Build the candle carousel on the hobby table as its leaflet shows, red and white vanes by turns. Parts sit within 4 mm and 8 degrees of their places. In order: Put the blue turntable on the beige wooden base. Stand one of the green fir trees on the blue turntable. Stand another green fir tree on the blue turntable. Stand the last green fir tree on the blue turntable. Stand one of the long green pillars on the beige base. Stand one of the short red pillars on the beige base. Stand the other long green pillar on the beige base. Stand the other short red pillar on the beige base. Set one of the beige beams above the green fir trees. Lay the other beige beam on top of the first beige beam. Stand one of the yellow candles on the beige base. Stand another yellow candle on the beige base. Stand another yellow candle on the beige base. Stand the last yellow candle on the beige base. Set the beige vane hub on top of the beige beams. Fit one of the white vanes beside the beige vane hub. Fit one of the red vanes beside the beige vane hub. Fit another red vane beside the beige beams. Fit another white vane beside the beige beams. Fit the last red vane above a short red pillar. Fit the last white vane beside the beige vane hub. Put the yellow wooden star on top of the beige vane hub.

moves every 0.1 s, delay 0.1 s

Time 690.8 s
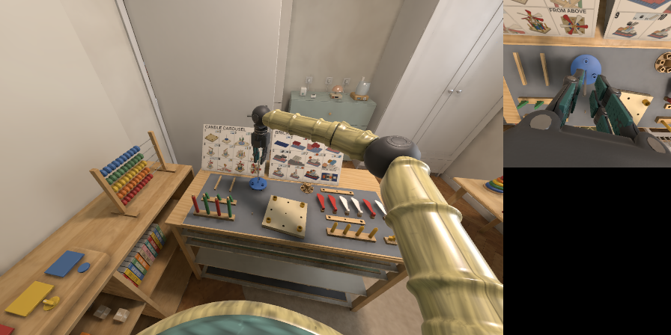C538 R506632427500600500591500459022e588567338

R500512500
R500506500
R500503499
hold
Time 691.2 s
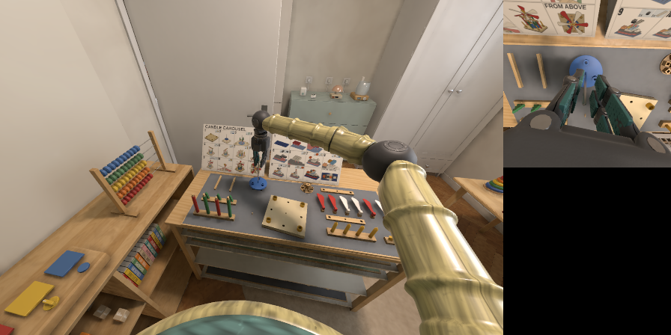C538 R506636428500600500591500459022e588570339

hold
R500500500500500500478
hold
hold
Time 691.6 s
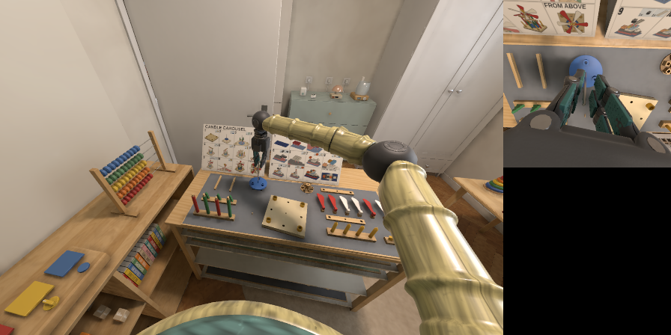C538 R506636427500600500591500459012e588570339

hold
R500498500
R500493500
R500486500
R500479498
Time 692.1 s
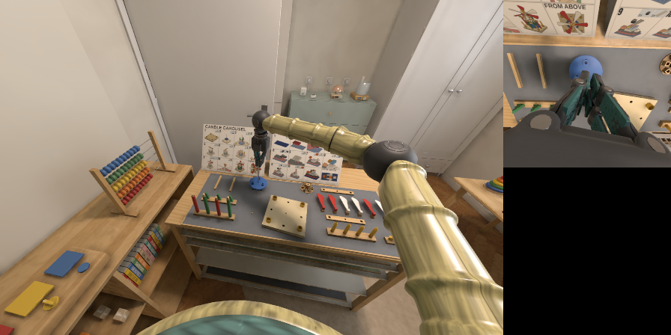C538 R506635427500600500591500459005e588570339

R502474495500499500500
R509473485500497500500
R516475473499495500500
R523481462499493500500
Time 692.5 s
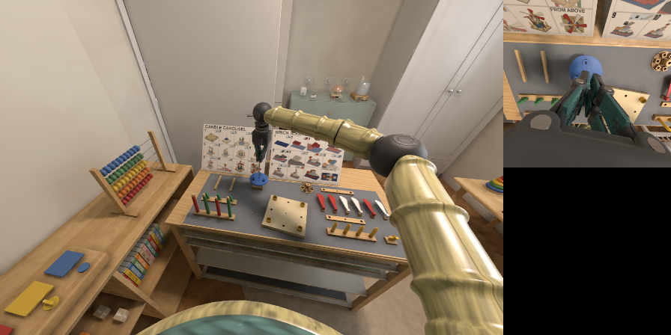C538 R508625424500600500592500460005e592564337

R526488456499491500500
R527494454499489500500
R528497453499488500500
R528499452499488500500
